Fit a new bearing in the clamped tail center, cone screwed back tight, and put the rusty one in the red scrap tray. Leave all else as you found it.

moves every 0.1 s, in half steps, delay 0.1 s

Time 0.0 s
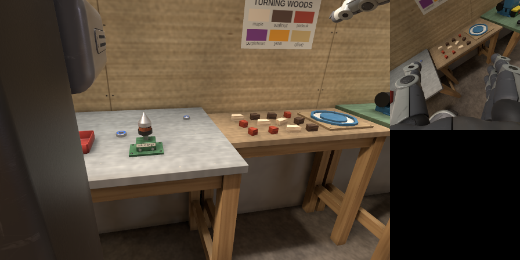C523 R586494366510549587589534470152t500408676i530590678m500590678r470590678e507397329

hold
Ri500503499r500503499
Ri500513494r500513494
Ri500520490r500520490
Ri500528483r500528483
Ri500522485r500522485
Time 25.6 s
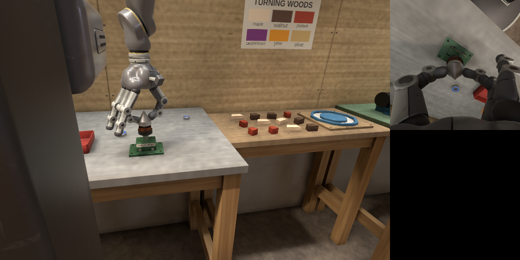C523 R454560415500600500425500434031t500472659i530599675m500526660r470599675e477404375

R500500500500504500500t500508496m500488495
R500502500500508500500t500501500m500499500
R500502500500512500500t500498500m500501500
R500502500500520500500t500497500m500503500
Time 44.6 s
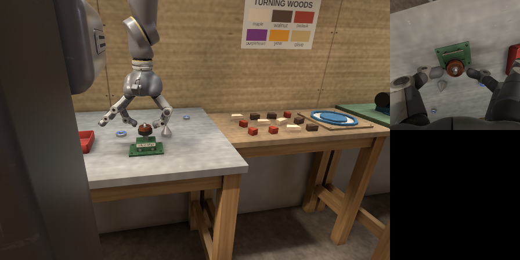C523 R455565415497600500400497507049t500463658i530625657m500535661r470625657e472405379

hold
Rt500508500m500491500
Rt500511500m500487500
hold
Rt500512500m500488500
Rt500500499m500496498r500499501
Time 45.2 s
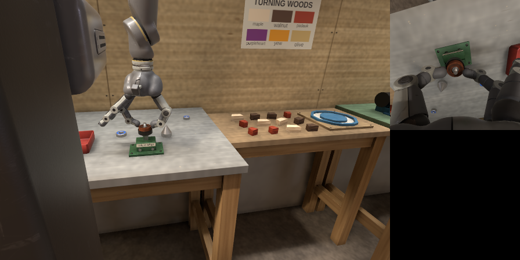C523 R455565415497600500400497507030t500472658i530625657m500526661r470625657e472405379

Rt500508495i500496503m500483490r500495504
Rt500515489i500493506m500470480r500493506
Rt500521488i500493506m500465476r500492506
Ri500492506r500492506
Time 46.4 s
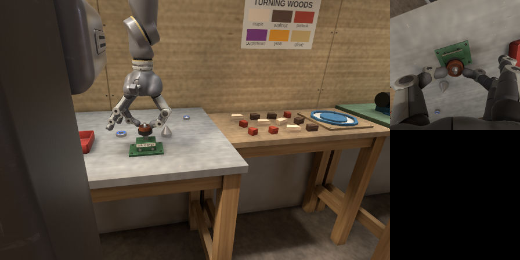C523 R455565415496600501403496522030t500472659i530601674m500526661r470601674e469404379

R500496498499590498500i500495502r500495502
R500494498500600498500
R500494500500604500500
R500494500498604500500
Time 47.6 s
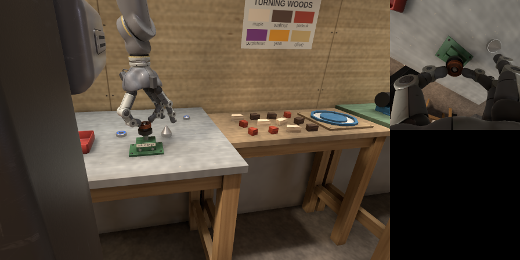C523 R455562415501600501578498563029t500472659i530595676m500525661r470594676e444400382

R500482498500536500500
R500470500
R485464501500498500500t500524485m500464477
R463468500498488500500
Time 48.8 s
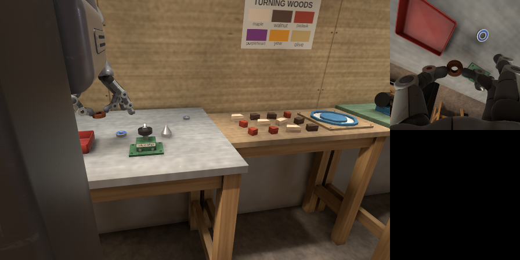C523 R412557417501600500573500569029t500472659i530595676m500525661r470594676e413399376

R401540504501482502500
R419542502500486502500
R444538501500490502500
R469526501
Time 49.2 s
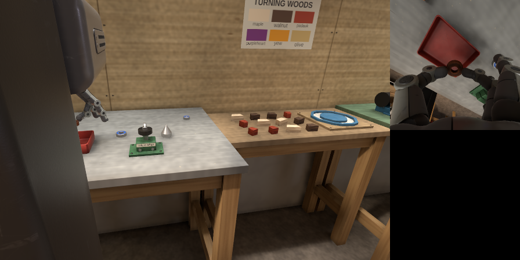C523 R391566418500600499564500577029t500472659i530595676m500525661r470594676e402408378

R487516501
R495508503
R498504501
hold
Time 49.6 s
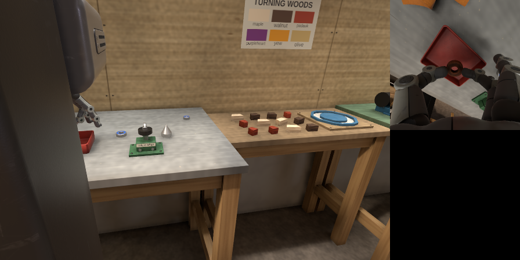C523 R388569418500600500563500578029t500472659i530595676m500525661r470594676e400410379

hold
hold
hold
R500514498t500522485m500466479
R503532497500498500500t500519488i500498501m500470484r500499501
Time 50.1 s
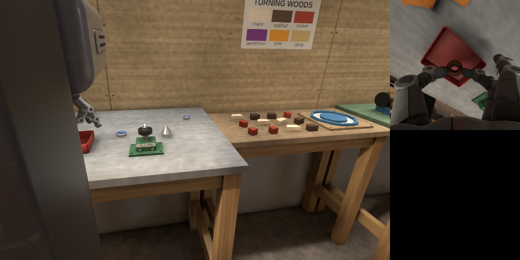C523 R388570418500600500563500578029t500472659i530595676m500525661r470594676e400411380

R502546499t500516490m500475488r500498501
R500550500t500513492m500480491r500499501
R500538500t500511493m500482491
R500524500t500510494i500501500m500484492r500501500
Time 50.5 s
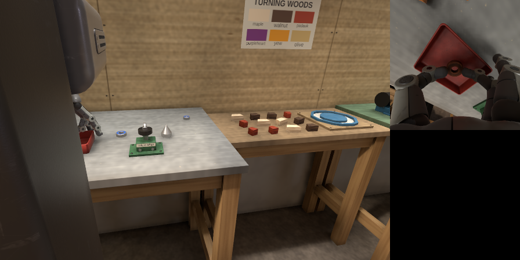C523 R388580418500600499562501578029t500472659i530593677m500525662r470593677e399419385

R500514500t500509495m500485493r500501499
R500510500t500508495m500486493
hold
Rm500487494
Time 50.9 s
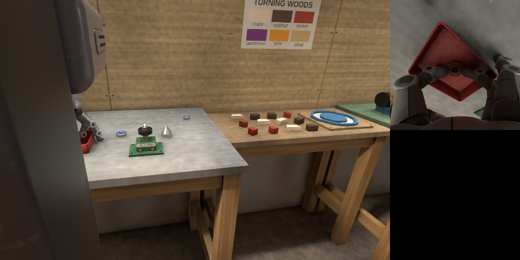C523 R388583418500600500562500578030t500472658i530595677m500525662r470594676e399421385

R500502500500498500500t500507496
Rm500488494
Rt500506497m500491495
R500500500t500502499m500497499
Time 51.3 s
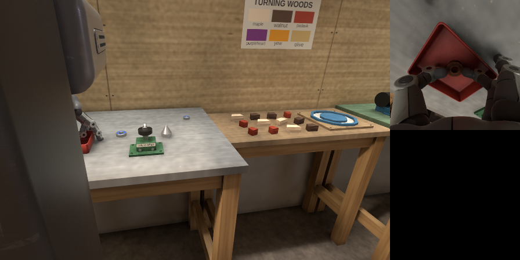C523 R388583418500600500562500579030t500472658i530595677m500525662r470594676e398421385

R500498500t500499500m500501500
R500496500t500498500m500502500
R500492500t500496500m500504500
R502472500t500493500i500507496m500508500r500507497
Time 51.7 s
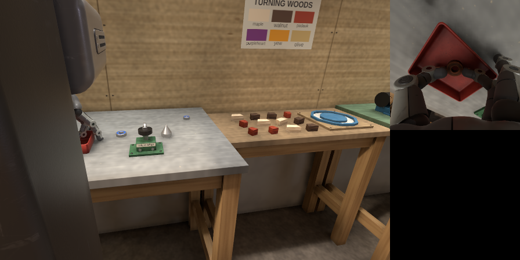C523 R388582418500600500562500579032t500471658i530595677m500526662r470594676e399420385

R502450500t500492500i500517491m500509499r500516491
R509432504504498501500t500494500i500517490m500506498r500517491
R524428510510494500500t500497500i500516489r500516490
R557442528522486501500i500513490r500514490
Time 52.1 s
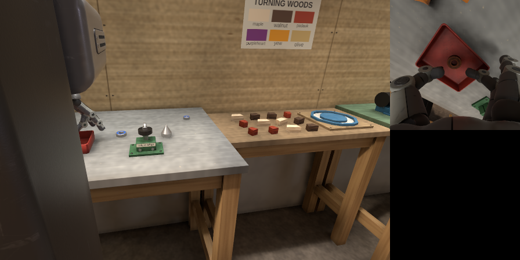C523 R390570419499600503560498580047t500464658i530610668m500534661r470610668e402408379

R589462541531480501500i500512491r500512491
R606480549535480500500i500508494
R605494551535480500500i500504497r500504496
R594506546531482499500i500501499
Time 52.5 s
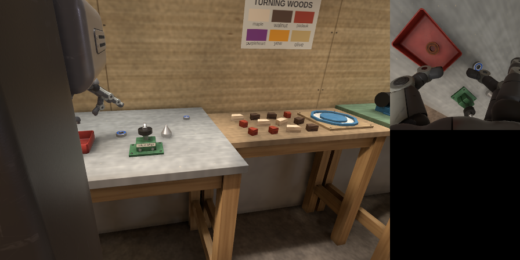C523 R409563428497597526548479585048t500463658i530624658m500535660r470624658e419402381

R581512539525486498500r500501499e552520531
R555512527519492498500e528520523
R529510515511496498500i500502498e517516514
R513508505
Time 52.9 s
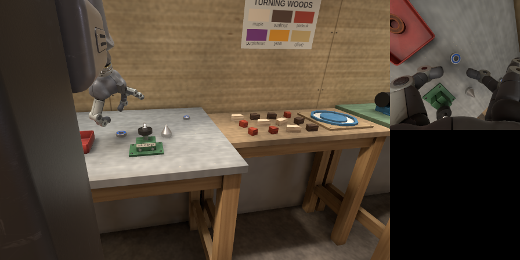C523 R425565436495591541540464584048t500463658i530623659m500535660r470625657e428406386

R507504504
R503502503
hold
hold
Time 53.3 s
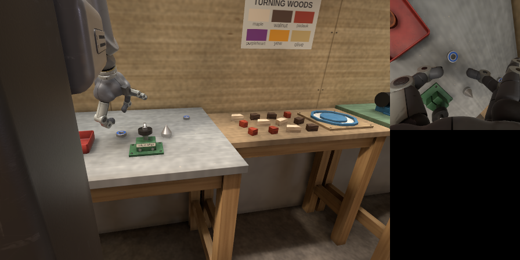C523 R426566437495591542540463584048t500463658i530623659m500535660r470625657e428406386

R498508510492500498500
R495518519482500498500
R494528527470500497500
R495534530462500495500
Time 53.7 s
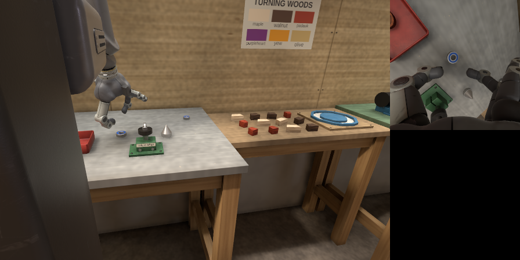C523 R425569440496594533539471587048t500463658i530623659m500535660r470625657e430410389

R496542528458500496500
R495554523458500496500
R497554514468500497500
R499540504
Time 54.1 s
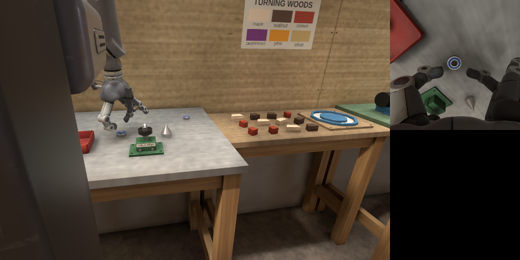C523 R424579445499600503539497592048t500463658i530623659m500535660r470625657e433425398

R500522498
R500510498
R500506500500500500500
hold
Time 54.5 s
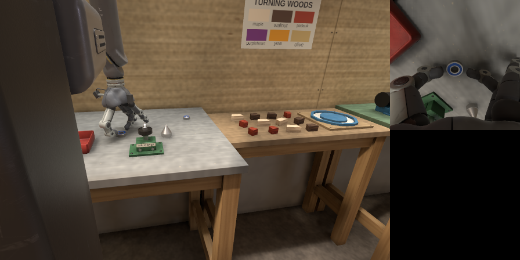C523 R424584445500600500539500592048t500463658i530623659m500535660r470625657e433428399

hold
hold
hold
Rt500504500i500502498m500495500
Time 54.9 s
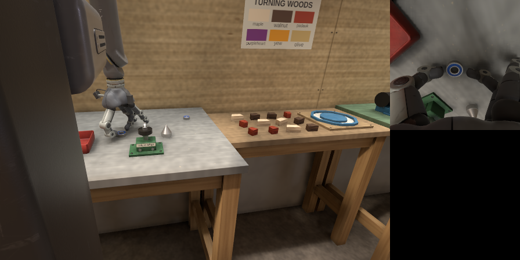C523 R424584445500600500539500592048t500463658i530623659m500535660r470625657e433428399

Rt500511500m500488500
Rt500511500m500488500
Rt500512500m500488500
Rt500501500m500498499r500499501
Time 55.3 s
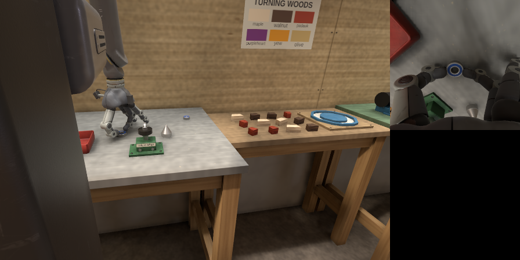C523 R424584445500600500539500592031t500471659i530622660m500526661r470625657e433428399

Rt500504497i500499500m500492495r500495504
Rt500507495i500496503m500486492r500493506
Rt500509495i500493505m500484492r500492506
R500496498t500510495i500494504m500483492r500492506
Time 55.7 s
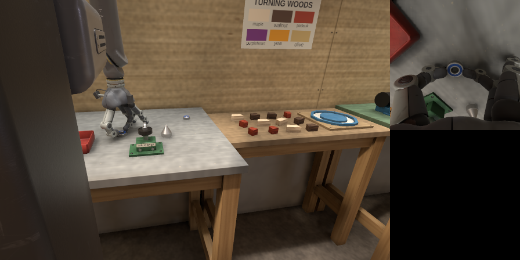C523 R424584445500600500539500592031t500471658i530614666m500526660r470618662e433428399

R500482498i500496503r500492506
R502462500r500492505
R508430494500504500500i500501499r500492505
R519406480500506500500r500492505
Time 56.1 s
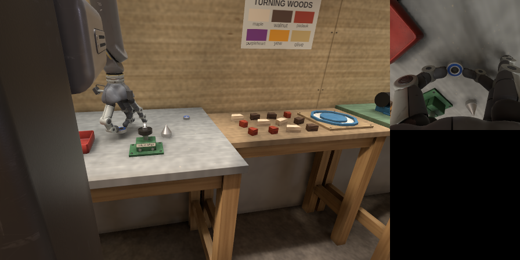C523 R425576444500600500540500592031t500471658i530608670m500526660r470608669e433420396

R540402462500510500500r500492505
R561414442498516500500r500492505
R577438425498518500500r500493504
R583462417498518500500
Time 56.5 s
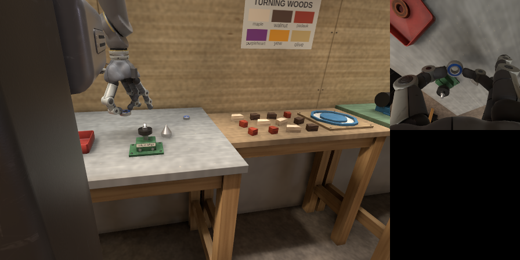C523 R437557432500600501549499587031t500471658i530603673m500526660r470599675e440402383

R580484420498518500500
R572500430498516500500
R550508452498512500500
R529508474
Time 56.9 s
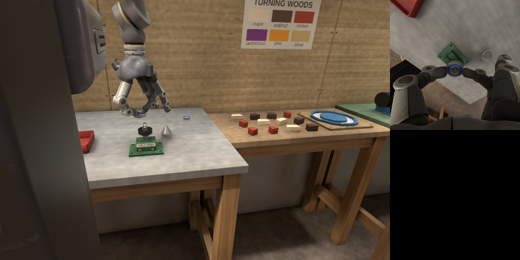C523 R453556417500600500559500581031t500471658i530603673m500526660r470597676e449396377

R513506487500502500500
R505504495
R502502499498500500500
hold
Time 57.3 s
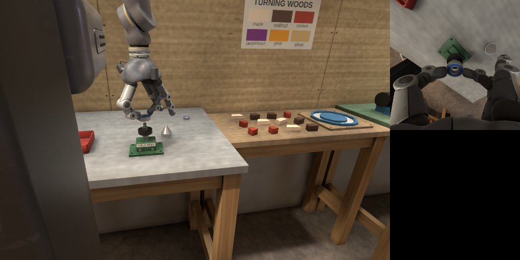C523 R455557415500600500560500580031t500471658i530603673m500526660r470597676e450396378

hold
hold
R500506500t500513494m500480490r500500499
R500514500t500520490i500506496m500470483r500501499
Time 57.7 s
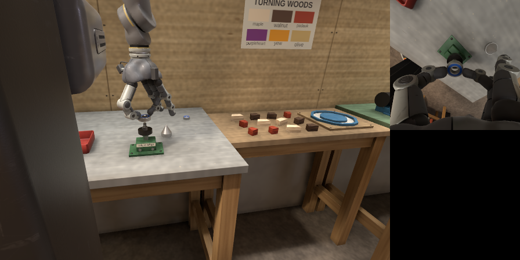C523 R455557415500600500560500580031t500471658i530603673m500526660r470597676e450397378

R500516500t500523487m500465478r500500499
R500514498500498500500t500524486i500505497r500499500
R500514498502488500500t500525485m500464477r500498501
R500514500502472500500m500464478
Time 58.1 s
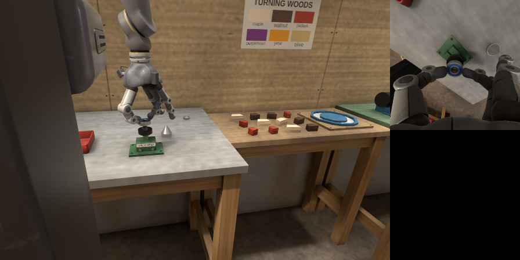C523 R455561415500600500557500582031t500471659i530607671m500525660r470596675e451399380

R500514500500450500500
R500514500500432500500
R500516500500416500500
R500518498500406500500
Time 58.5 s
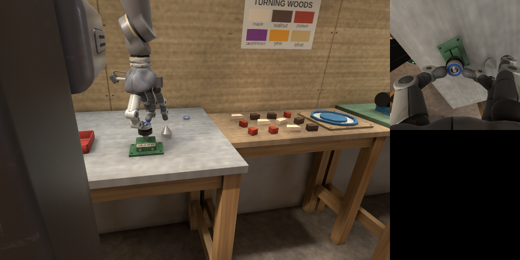C523 R454564415500600500510500599031t500471659i530608670m500525660r470595676e455402382

R500524498500402500500
R500528498500404500500
R500530498498420500500e532528514
R499530498498438500500e527528515
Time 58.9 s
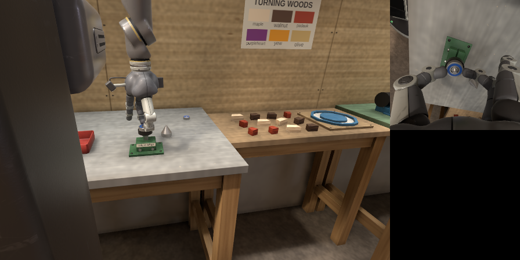C523 R454566415500600500444500583031t500471658i530608670m500526660r470595676e462404382

R500532498500456502500e513526515
R500534498498472501500t500524488m500464479r500499500e504526517
R499532498498486500500e500524518
Re498522518
